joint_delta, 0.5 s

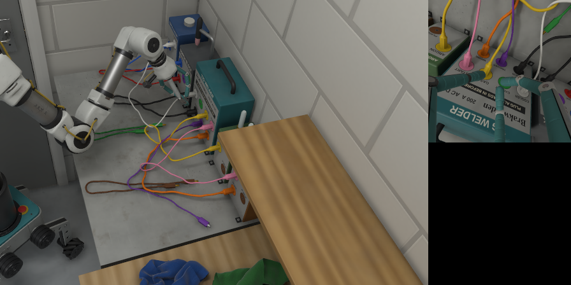R joints 20 23 2 111 5 -107 -55, 571 -485 218, 39 -30 -87, 62 79 0, 22, tips 0 -34 198, 7 4 200, -8 5 199. Torso joints 481. Base. Camera -438 -1157 1372, 59 30 -75, 58 -81 13

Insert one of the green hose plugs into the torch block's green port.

R484398387533390443609501t500499500i500500500m500500500 B500500500
